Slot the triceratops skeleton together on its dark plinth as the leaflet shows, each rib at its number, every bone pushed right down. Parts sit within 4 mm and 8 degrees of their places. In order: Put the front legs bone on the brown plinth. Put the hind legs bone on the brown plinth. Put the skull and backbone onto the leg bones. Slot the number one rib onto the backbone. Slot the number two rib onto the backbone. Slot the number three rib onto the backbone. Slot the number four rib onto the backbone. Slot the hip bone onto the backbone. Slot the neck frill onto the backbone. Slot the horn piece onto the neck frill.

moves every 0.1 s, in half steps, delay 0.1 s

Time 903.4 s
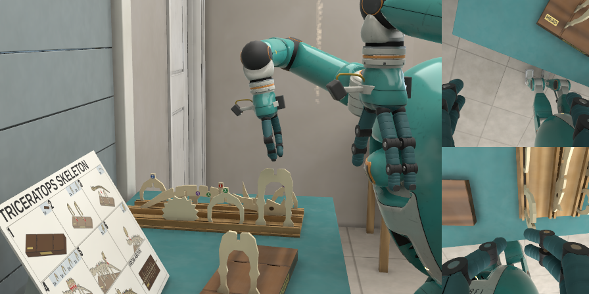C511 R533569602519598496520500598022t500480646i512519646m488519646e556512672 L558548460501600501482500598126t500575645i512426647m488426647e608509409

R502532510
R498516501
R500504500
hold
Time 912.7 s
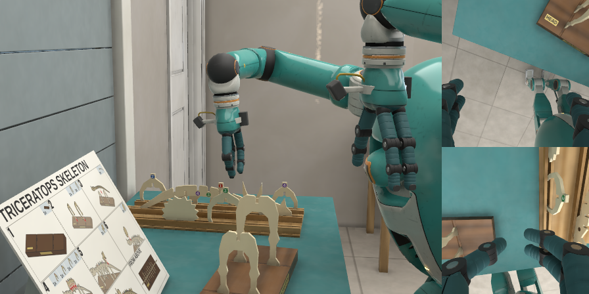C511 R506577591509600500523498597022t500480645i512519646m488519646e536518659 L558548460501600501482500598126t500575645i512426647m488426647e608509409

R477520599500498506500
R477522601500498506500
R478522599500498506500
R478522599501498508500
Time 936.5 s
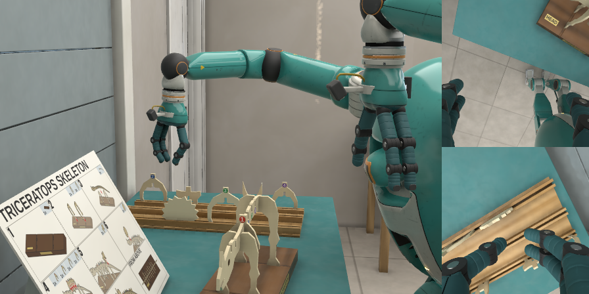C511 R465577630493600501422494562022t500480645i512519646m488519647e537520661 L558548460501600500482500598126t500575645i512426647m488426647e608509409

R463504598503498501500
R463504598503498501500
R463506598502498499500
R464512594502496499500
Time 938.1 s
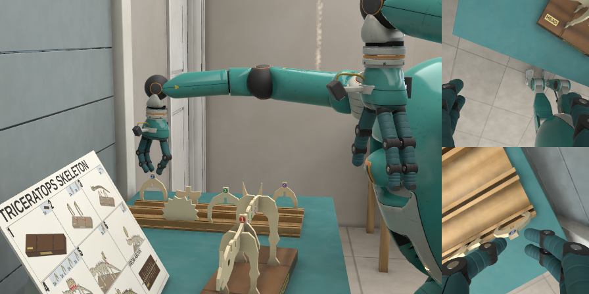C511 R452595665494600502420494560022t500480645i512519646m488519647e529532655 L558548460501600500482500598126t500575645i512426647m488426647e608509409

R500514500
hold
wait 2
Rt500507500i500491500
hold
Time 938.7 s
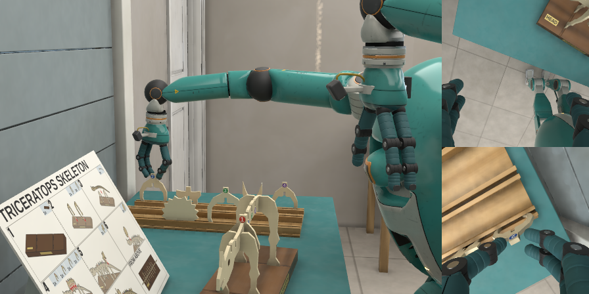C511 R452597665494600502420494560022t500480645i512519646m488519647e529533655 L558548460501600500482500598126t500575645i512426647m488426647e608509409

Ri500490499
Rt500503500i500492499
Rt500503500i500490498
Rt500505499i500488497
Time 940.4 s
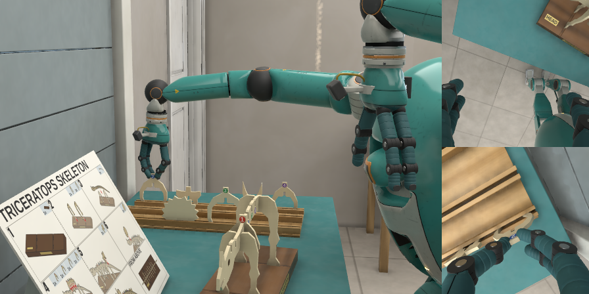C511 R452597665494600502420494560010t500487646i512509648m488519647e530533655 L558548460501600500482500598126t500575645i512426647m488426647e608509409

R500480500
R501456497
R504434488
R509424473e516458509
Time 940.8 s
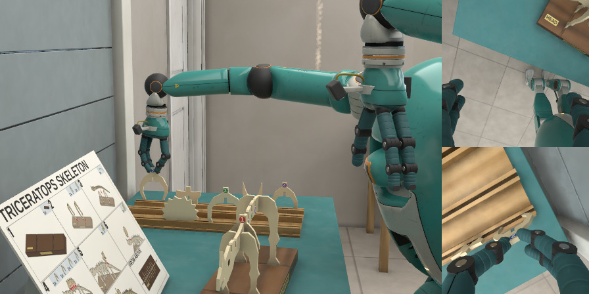C511 R453588664494600502420494560010t500487646i512509648m488519647e531529656 L558548460501600500482500598126t500575645i512426647m488426647e608509409

R522434446500502500500e522456519
R534452418
R540468405497502499500
R541472400
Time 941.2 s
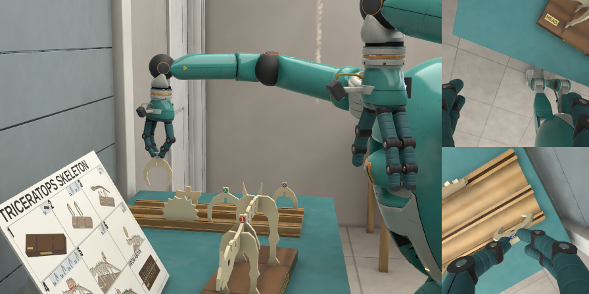C511 R459577648494600502421494561010t500487646i512509648m488519647e536521661 L558548460501600500482500598126t500575645i512426647m488426647e608509409

R540476399497504499500
R542476398
R542476398500502500500
R541476400500502500500
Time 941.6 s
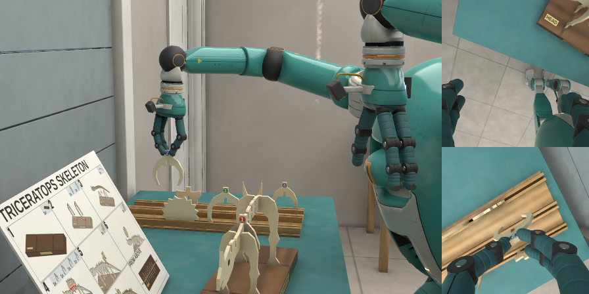C511 R468571626493600502422493562010t500487646i512509648m488519647e537519661 L558548460501600500482500598126t500575645i512426647m488426647e608509409

R541476400499504498500e487486484
R540476399e480484476
R540476399497502499500
R542478400497502499500
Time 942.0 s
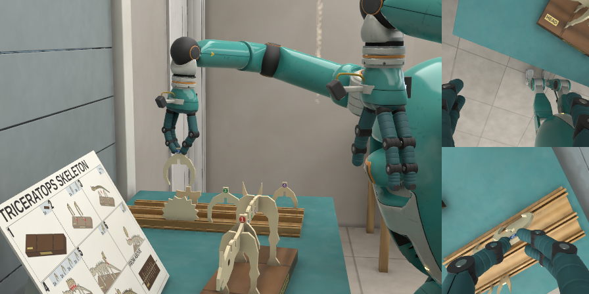C511 R477566604493600502423494564010t500487646i512509648m488519647e533516656 L558548460501600500482500598126t500575645i512426647m488426647e608509409

R541476400499502498500
R541474400499502498500
R540476399500504500500
R542476400e467482442
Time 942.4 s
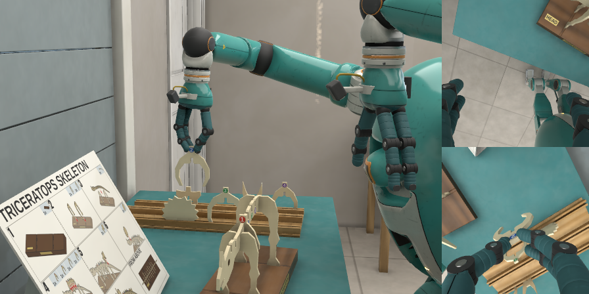C511 R486561582493600502425494566010t500487646i512509648m488519647e525514646 L558548460501600500482500598126t500575645i512426647m488426647e608509409

R542476400500502500500e469478437
R541476400497502499500
R541476400499504498500
R541474400
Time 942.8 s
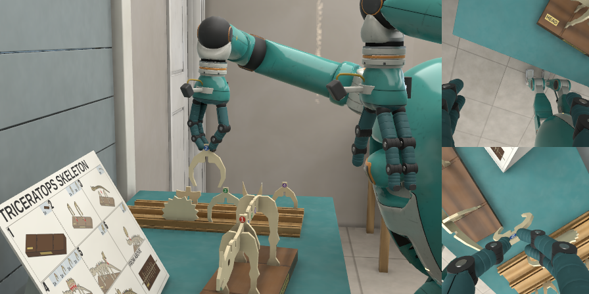C511 R495555560493600502426494567010t500487646i512509648m488519647e518510630 L558548460501600500482500598126t500575645i512426647m488426647e608510409

R540476399498502501500
R541476400498502501500e487476411
R541476400500502500500e493474404
R541480400500504500500e499476404
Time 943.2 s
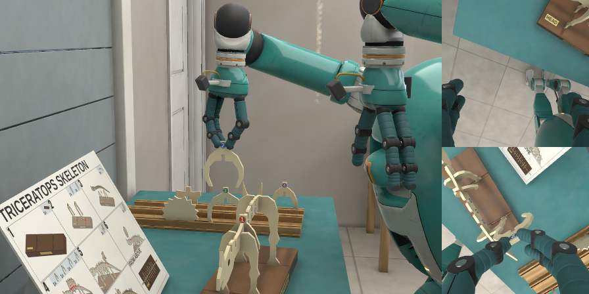C511 R504550538493600502427494568010t500487646i512509648m488519647e515505610 L558548460501600500482500598126t500575645i512426647m488426647e608509409

R539500401
R537522408498502501500
R528556435
R515580462
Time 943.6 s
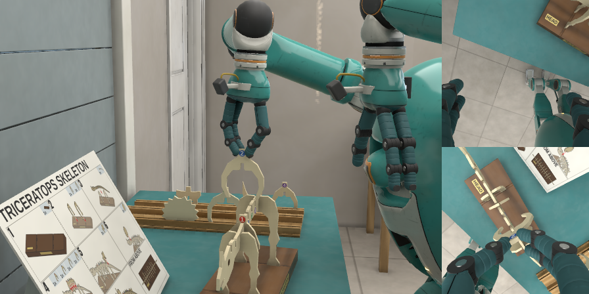C511 R512555519493600502429493570010t500487646i512509648m488519647e515506592 L558548460501600500482500598126t500575645i512426647m488426647e608509409

R507576484
R503556497
R500528500
R500510500
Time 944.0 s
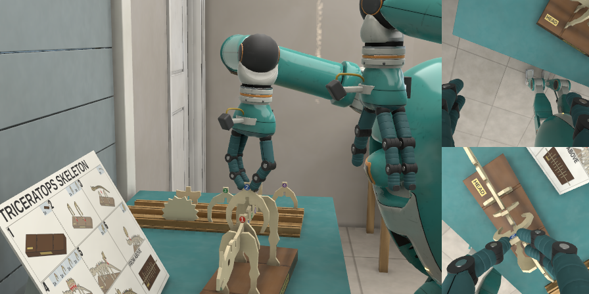C511 R513567516493600502429494570010t500487646i512509648m488519647e513512590 L558548460501600500482500598126t500575645i512426647m488426647e608509409

hold
hold
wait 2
R498498501
hold
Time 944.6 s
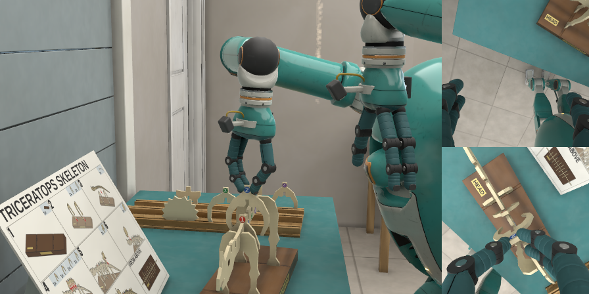C511 R512567516493600502429494570010t500487646i512509648m488519647e513512590 L558548460501600500482500598126t500575645i512426647m488426647e608509409

hold
hold
R501508502
R501514502503500501500
R500518500
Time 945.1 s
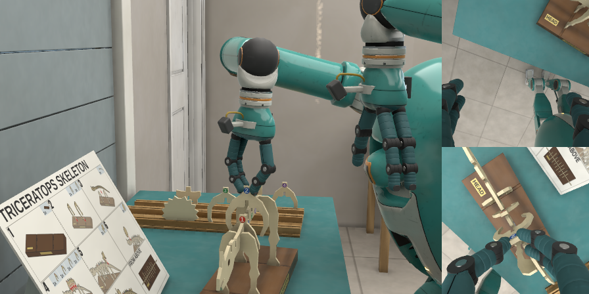C511 R512569517493600502429493570010t500487646i512509648m488519647e513513590 L558548460501600500482500598126t500575645i512426647m488426647e608509409

R502518499
R502524499
R500528500
R500530500
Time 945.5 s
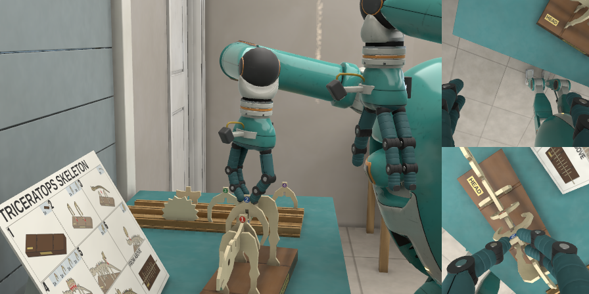C511 R512574517492600503429493570010t500487646i512509648m488519647e512516590 L558548460501600500482500598126t500575645i512426647m488426647e608509409

R500528500
R500516500
hold
R500502500
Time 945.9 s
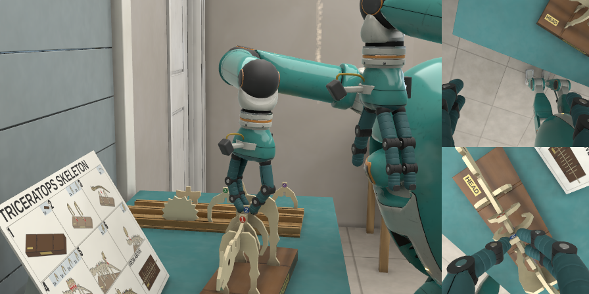C511 R512577517492600503429493570010t500487646i512509648m488520647e512518590 L558548460501600500482500598126t500575645i512426647m488426647e608509409

hold
Rt500501499i500497498
Rt500500499i500499500
Rt500499500i500501500m500501500
Rt500499500i500502500m500503500
Rt500497500i500503500m500504500
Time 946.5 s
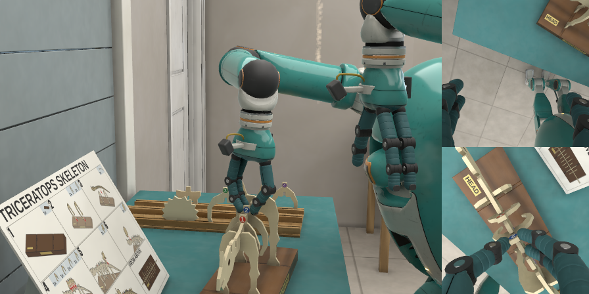C511 R512578517492600503429493570013t500485646i512511648m488520647e512518590 L558548460501600500482500598126t500575645i512426647m488426647e608509409

R500498500t500496500i500504500m500505500
R500494500t500494499i500509499
R500476500t500496499i500507499m500501500
R500460504i500504499m500497500
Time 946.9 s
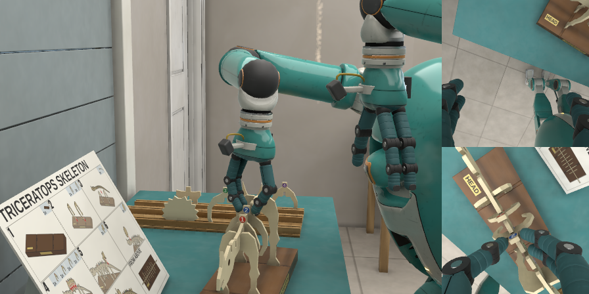C511 R512577517492600503429493570023t500481646i512517647m488525647e512517590 L558548460501600500482500598126t500575645i512426647m488426647e608509409

R498448527m500494500
R495448553500498500500e502466555
R493472580500496500500t500501500
R490502596500496500500
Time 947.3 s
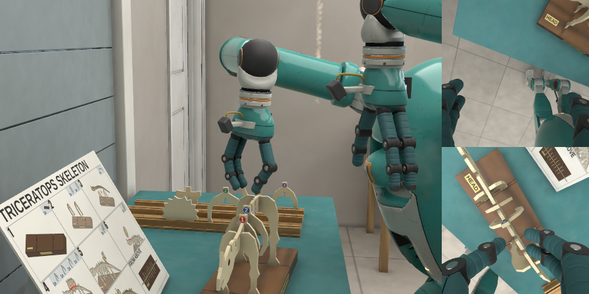C511 R512566525492600502428493569023t500479645i512519647m488520647e512511601 L558548460501600501482500598126t500575645i512426647m488426647e608509409

R491518602499496498500
R491518602501496497500
R490518601502496499500
R490518601502496499500e529506596
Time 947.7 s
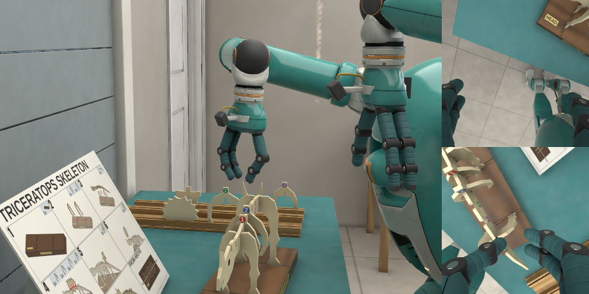C511 R510569547492600502426493567022t500480645i512519647m488519647e515514624 L558548460501600501482500598126t500575645i512426647m488426647e608509409

R490518601502496499500e536504598
R491518602500496500500e544508597
R491518602500496500500e552508594
R490518601502496499500e557502585
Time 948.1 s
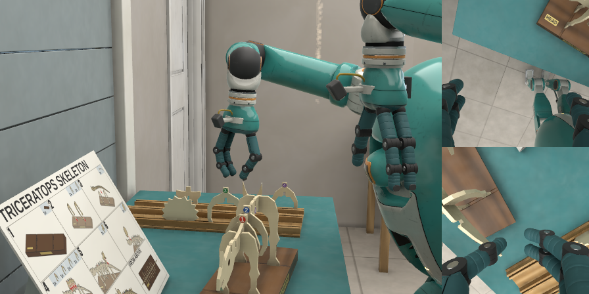C511 R508573570492600502424493564022t500480645i512519647m488519647e525516645 L558548460501600501482500598126t500575645i512426647m488426647e608509409

R492518600502496499500
R490518601499496498500
R490516601500496500500
R490518601500496500500
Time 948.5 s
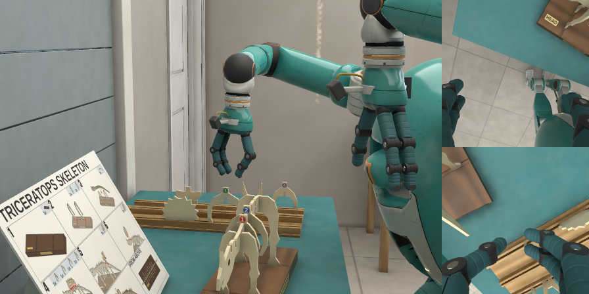C511 R505578592493600501422494562022t500480645i512519647m488519647e540516662 L558548460500600501482500598126t500575645i512426647m488426647e608510409

R491526594500496500500
R493532580
R496538549502498499500
R497540519
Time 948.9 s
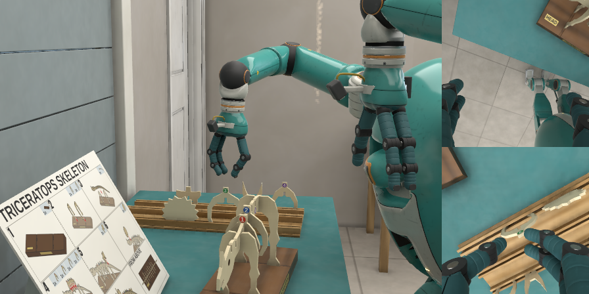C511 R504584611493600501420494560022t500480645i512519647m488519647e552516670 L558548460500600500482500598126t500575645i512426647m488426647e608510409

R499526503
hold
hold
hold
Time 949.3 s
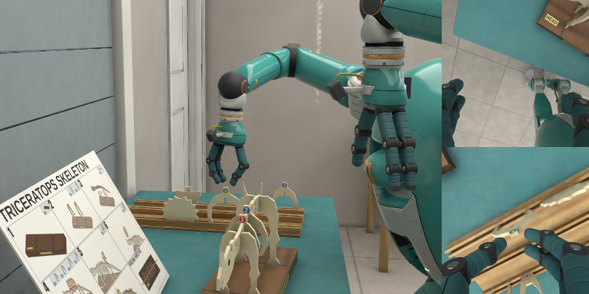C511 R504588612493600502420494560022t500480645i512519647m488519647e551517670 L558548460501600500482500598126t500575645i512426647m488426647e608510409

R499510498
R499520498
R500524500
R498522501
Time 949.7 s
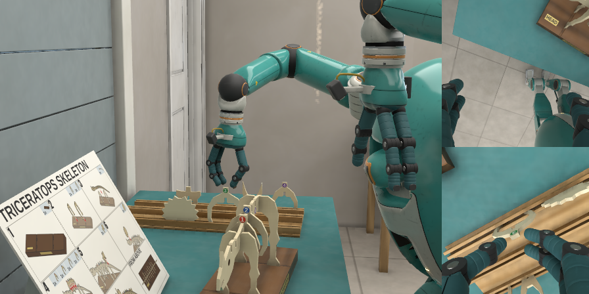C511 R504591612493600502420494560022t500480645i512519647m488519647e550518670 L558548460501600500482500598126t500575645i512426647m488426647e608510409

R500514500
hold
hold
hold
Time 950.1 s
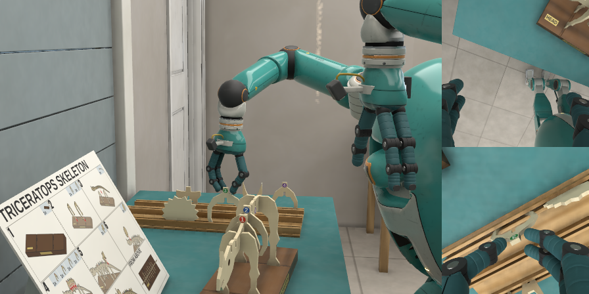C511 R504593612493600502420494560022t500480645i512519647m488519647e550519670 L558548460501600500482500598126t500575645i512426647m488426647e608510409

Rt500507500i500490499
hold
Ri500490499
Rt500503500i500493499
Rt500504500i500490498
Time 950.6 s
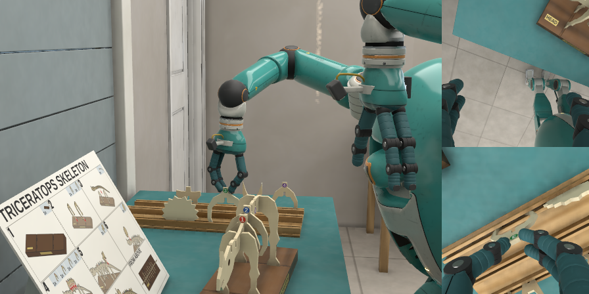C511 R503593612493600502420494560012t500486646i512511647m488519647e550519670 L558548460501600500482500598126t500575645i512426647m488426647e608510409

Rt500505500i500489498
Rt500507499i500488497
Rt500509498i500486495
Rt500510496i500484493
Rt500511495
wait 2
R500482500
R500458500
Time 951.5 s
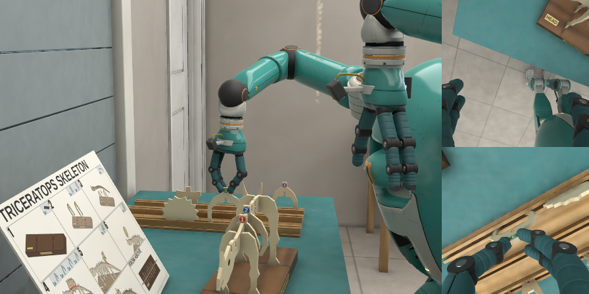C511 R504593612493600502420494560010t500487646i512510648m488519647e550518670 L558548460501600500482500598126t500575645i512426647m488426647e608510409

R499436498
R500424494e505476496
R502416478
R504412460500502500500
